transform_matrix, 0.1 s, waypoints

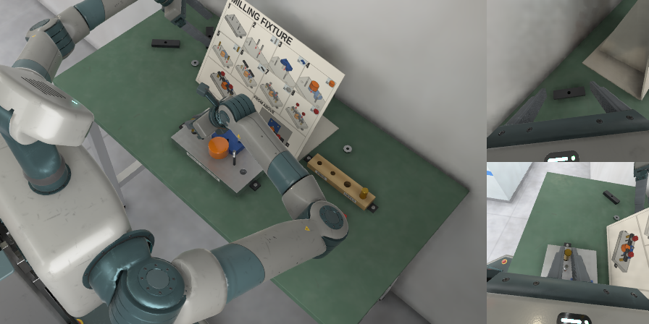R 482 232 918, -8 65 -76, 99 12 0, 17. L 747 522 896, 52 -39 -76, -60 -80 0, 112. Camera 3 -549 2124, 35 41 -84, 78 -63 2
right matrix: -0.090 0.993 -0.080 0.482 0.755 0.120 0.645 0.232 0.650 -0.003 -0.760 0.918; gripper: 0.017
left matrix: 0.604 -0.600 0.524 0.747 -0.455 -0.800 -0.391 0.522 0.654 -0.002 -0.756 0.896; gripper: 0.112

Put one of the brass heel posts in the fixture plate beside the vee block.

right matrix: -0.090 0.993 -0.077 0.481 0.754 0.119 0.647 0.231 0.651 0.000 -0.759 0.915; gripper: 0.000
left matrix: 0.604 -0.600 0.524 0.747 -0.455 -0.800 -0.391 0.522 0.654 -0.002 -0.757 0.896
